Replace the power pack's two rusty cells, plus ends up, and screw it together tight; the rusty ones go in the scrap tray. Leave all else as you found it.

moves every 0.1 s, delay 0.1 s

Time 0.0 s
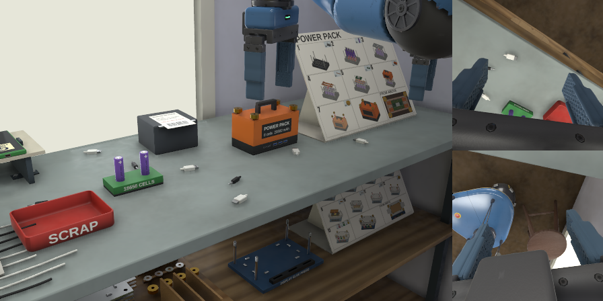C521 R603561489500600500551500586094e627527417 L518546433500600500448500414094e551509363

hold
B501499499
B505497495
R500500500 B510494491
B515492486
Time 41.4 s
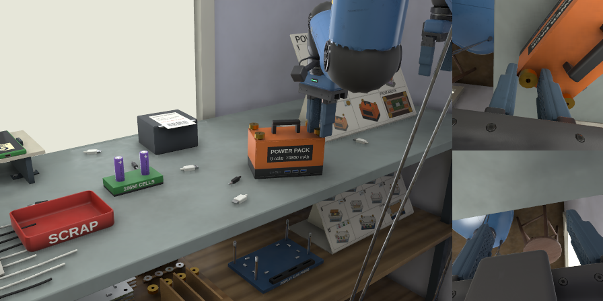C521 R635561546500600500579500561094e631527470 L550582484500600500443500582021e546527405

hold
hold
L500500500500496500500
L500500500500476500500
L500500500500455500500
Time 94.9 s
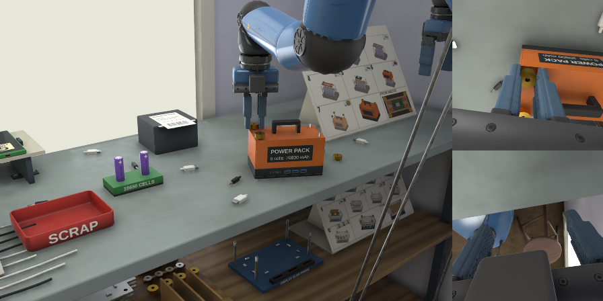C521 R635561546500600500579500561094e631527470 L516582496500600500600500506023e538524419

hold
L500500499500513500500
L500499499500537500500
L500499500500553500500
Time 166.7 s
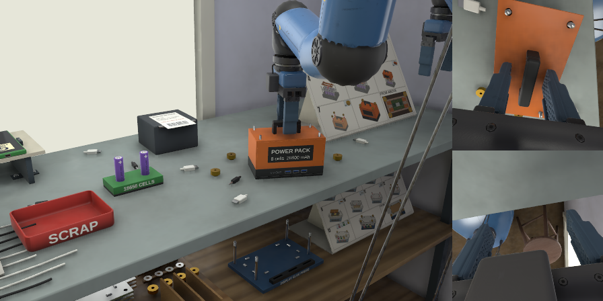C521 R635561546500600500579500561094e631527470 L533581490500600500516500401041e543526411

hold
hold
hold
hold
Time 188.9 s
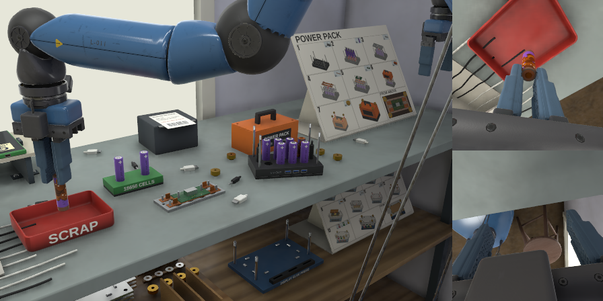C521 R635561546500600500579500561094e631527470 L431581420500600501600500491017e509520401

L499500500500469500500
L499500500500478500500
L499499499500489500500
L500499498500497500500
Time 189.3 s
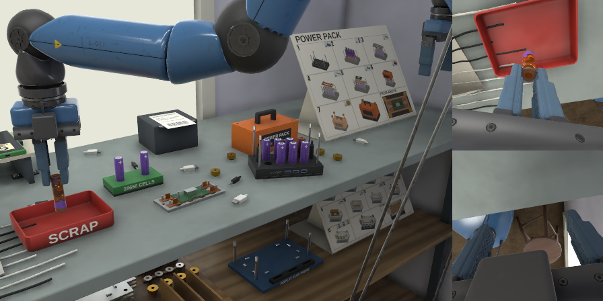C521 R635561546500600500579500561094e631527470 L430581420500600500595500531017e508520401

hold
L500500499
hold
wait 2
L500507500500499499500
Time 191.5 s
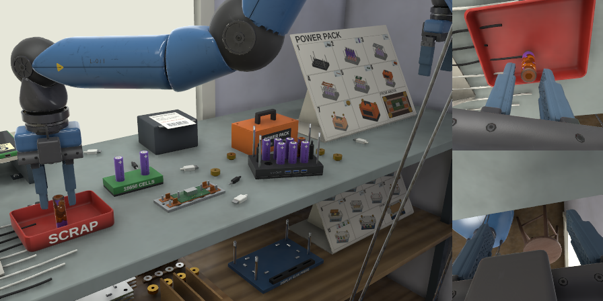C521 R635561546500600500579500561094e631527470 L430591420500600500594500533032e507519402

L504481513500508500500
L510482527500518500500
L514485539500525499500
L517488546500530499500
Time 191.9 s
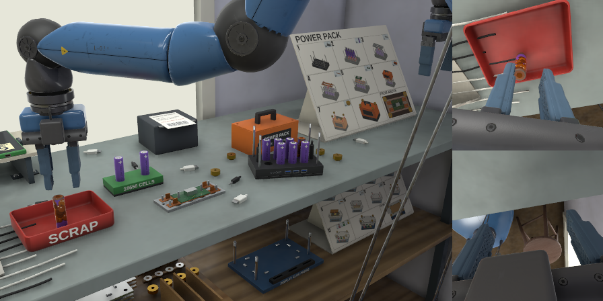C521 R635561546500600500579500561094e631527470 L433583429500600500599500514032e509520405

L518489549501532500500
L518489550501532500500
L517490547500531500500
L516493542500528499500
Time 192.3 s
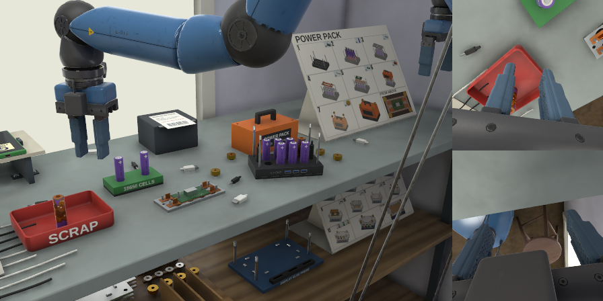C521 R635561546500600500579500561094e631527470 L441578451500600500594500465032e511519413

L512498532501522499500
L507505520501513500500
L504510510500506500500
L502508504
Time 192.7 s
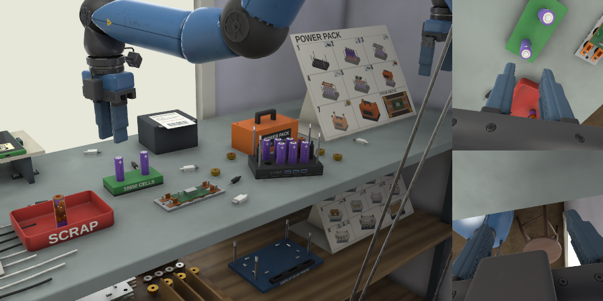C521 R635561547500600500579500561094e631527470 L445579463500600500580500440032e510517417

L501504501
hold
hold
L500500500
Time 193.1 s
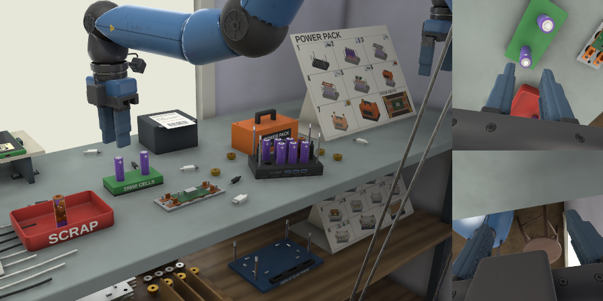C521 R635561546500600500579500561094e631527470 L446580464500600500580499440032e510517418

hold
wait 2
L497507499
L495514498
L497517499501500500500
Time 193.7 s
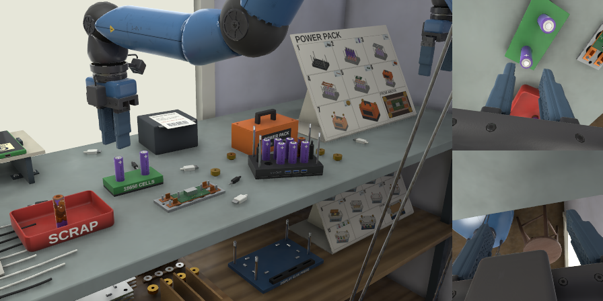C521 R635561546500600500579500561094e631527470 L445583464500600500580499440032e509517418

L499517501
L501514501
L501510500
hold
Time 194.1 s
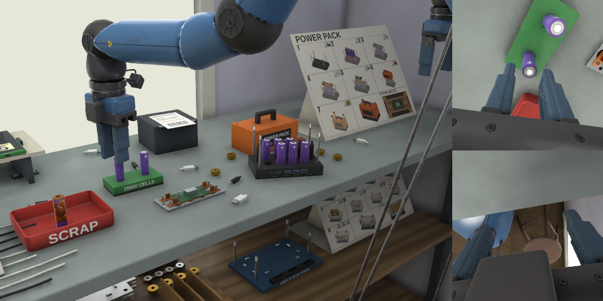C521 R635561546500600500579500561094e631527470 L444590464500600500580500440032e509516418

hold
L500500500
hold
L500500500500501500480
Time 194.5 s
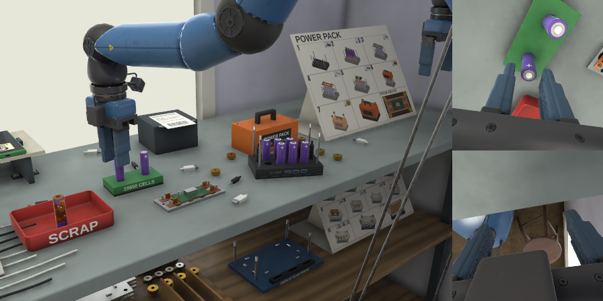C521 R635561546500600500579500561094e631527470 L444591464500600500580500440032e508516418

hold
hold
hold
hold
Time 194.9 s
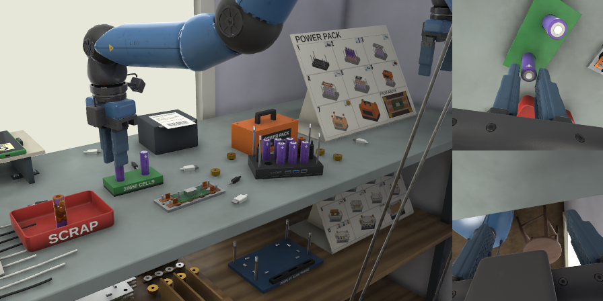C521 R635561546500600500579500561094e631527470 L444591464500600500579500439017e508516418

hold
L500498500
L500489500
L502479500
L506468501
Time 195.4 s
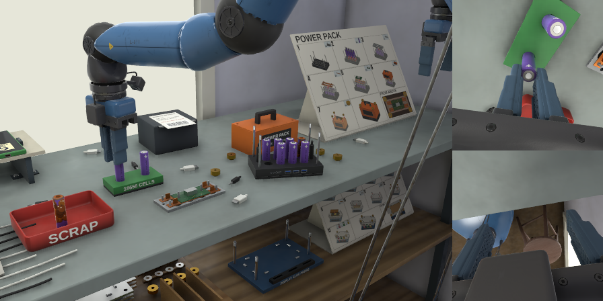C521 R635561546500600500579500561094e631527470 L444587464500600501579500439017e510517418

L510460502
L518456504
L527457507
L539471510499499500500
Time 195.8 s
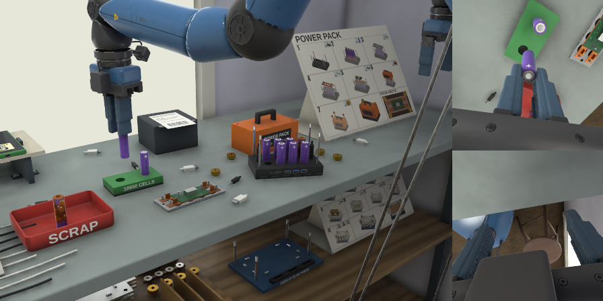C521 R635561546500600500579500561094e631527470 L451570465500600501579501439017e515520416

L551487512
L557496513
L559499514
L560501514
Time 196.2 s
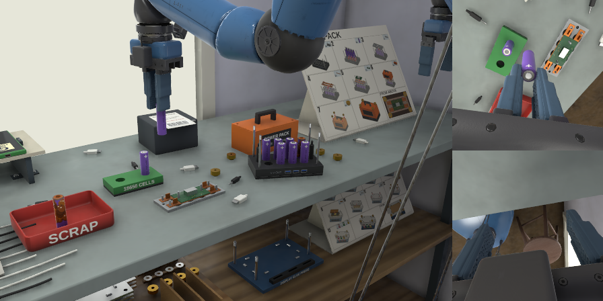C521 R635561546500600500579500561094e631527470 L473564471499600500580500440017e527524413

L559501514
L559500514
L559500514500499499500
L558501514
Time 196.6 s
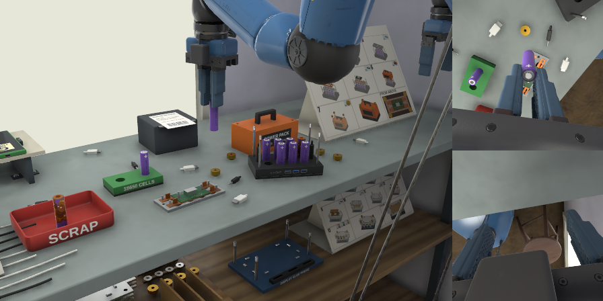C521 R635561546500600500579500561094e631527470 L499564478499600500580500440017e537526409

L555501514
L542505510
L527508506
L514508504
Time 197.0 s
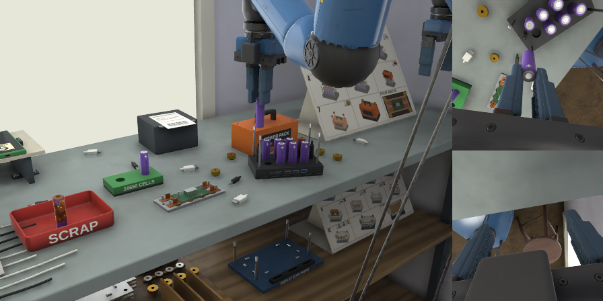C521 R635561546500600500579500561094e631527470 L520565483500600500580500440017e541527408

L506506502
hold
L500501500
hold
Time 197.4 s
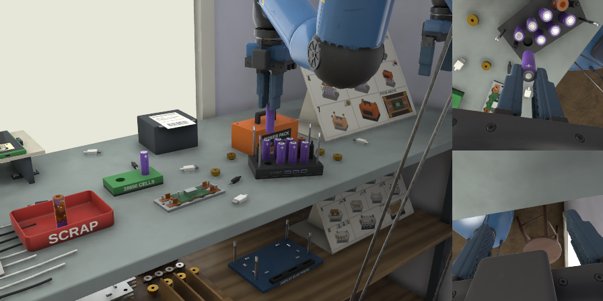C521 R635561546500600500579500561094e631527470 L522567484500600500580500441017e541527408

hold
hold
L500510499503500498500
L499522499506500496500
L498529498507500495500
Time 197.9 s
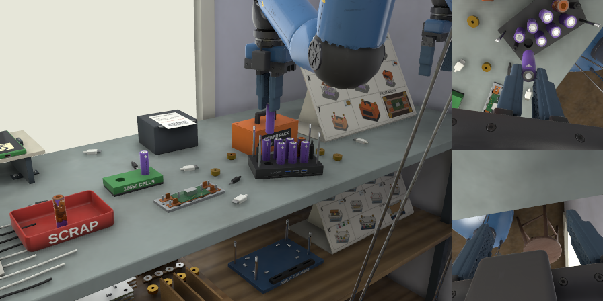C521 R635561547500600500579500561094e631527470 L522571483502600503580500440017e542527405

L498530497507500495500
L499526498505500497500
L499519499
L500511500501500500500
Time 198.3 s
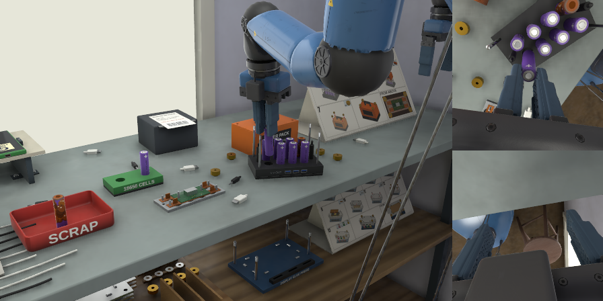C521 R635561546500600500579500561094e631527470 L522583483508599511580500440017e542528400

L500506501
L500503500
L499501499
L499501498
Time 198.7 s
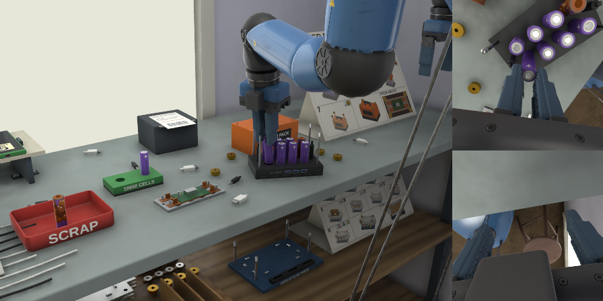C521 R635561547500600500579500561094e631527470 L522586483508599512580500440017e543528400

L499501499
L501501501497500502500
L502500503494500505500
L503501504493500505500
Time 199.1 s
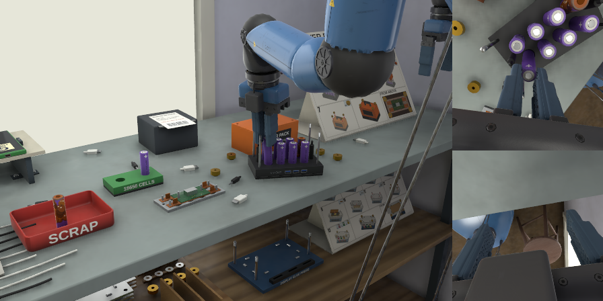C521 R635561546500600500579500561094e631527470 L522586483506599509580501441017e542527402

L503502504493500505500
hold
L501500501499499501500
hold
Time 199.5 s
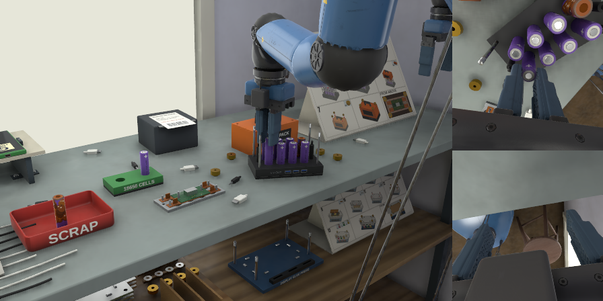C521 R635561547500600500579500561094e631527470 L522587484500600500580500441017e542527406

hold
L500503500
L500507500
L500507500
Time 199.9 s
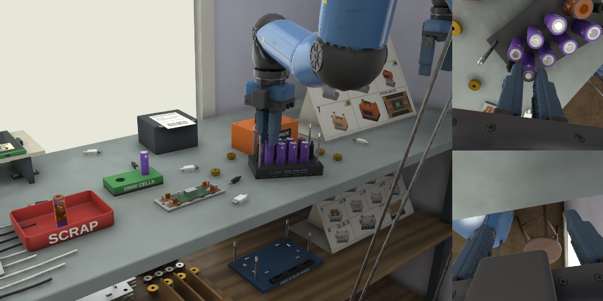C521 R635561546500600500579500561094e631527470 L523588484500600500581500441017e542527406

L500505500
L500503500
hold
hold
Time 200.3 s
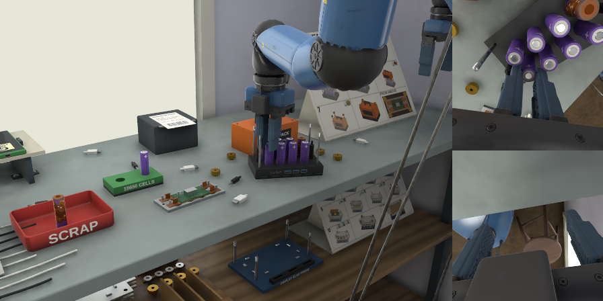C521 R635561546500600500579500561094e631527470 L523590484500600500581500441017e542527406

L500500500500500500510
L500500500500500500505
hold
hold
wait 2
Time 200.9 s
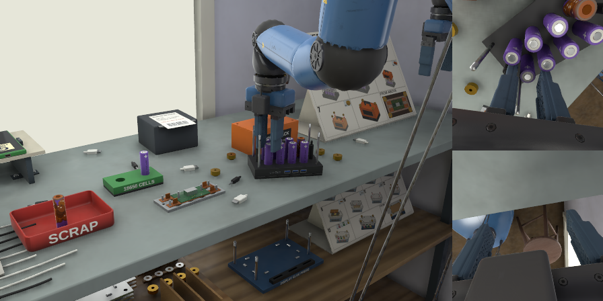C521 R635561546500600500579500561094e631527470 L523590484500600500581500441027e542527406

hold
hold
L499498500
L500488500
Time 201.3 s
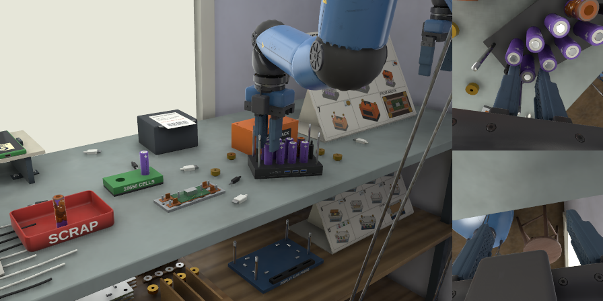C521 R635561547500600500579500561094e631527470 L522590484500600500581500441022e542527406

L501477500
L501474499
L503475501
L513481507
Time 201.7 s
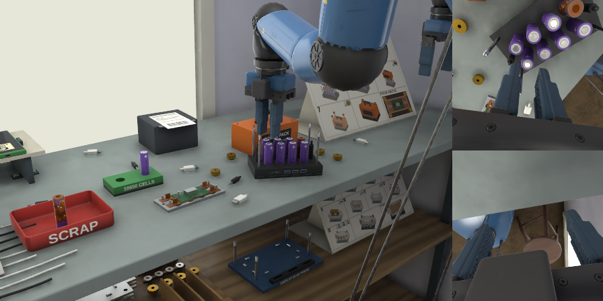C521 R635561546500600500579500561094e631527470 L523579484500600500581500441022e542527407

L526488515
L537492521
L542494523
L532501517
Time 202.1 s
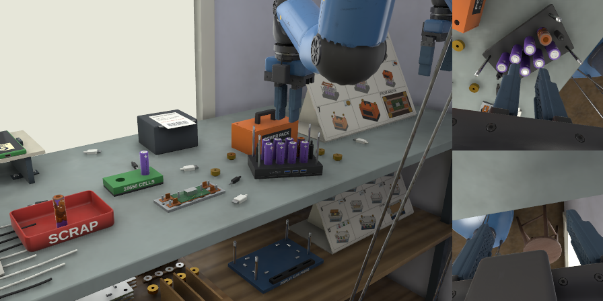C521 R635561546500600500579500561094e631527470 L538575493500600500581500441022e544526414

L518509510
L508510504
L503506500
L501503499
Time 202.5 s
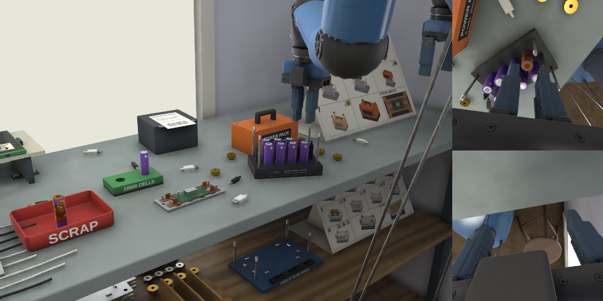C521 R635561546500600500579500561094e631527470 L543579496500600500581500441022e545525416

hold
hold
hold
L498508500500501500500
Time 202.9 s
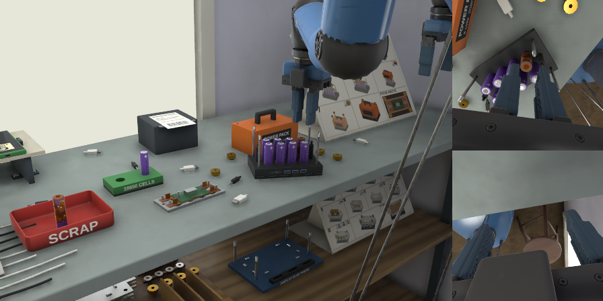C521 R635561546500600500579500561094e631527470 L543579496500600500581500441022e545525416

L497516500500502500500
L499517500
L501514500
L502508499
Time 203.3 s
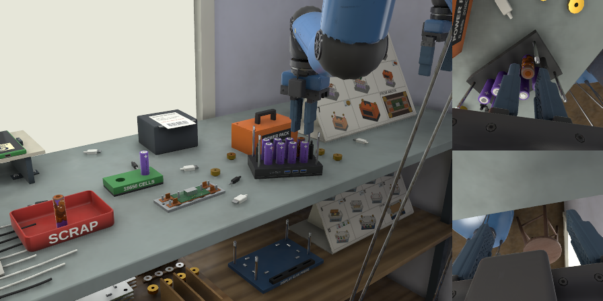C521 R635561546500600500579500561094e631527470 L543586496500600500580500440022e545525416

L501502500
hold
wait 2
L499500499
L498500499
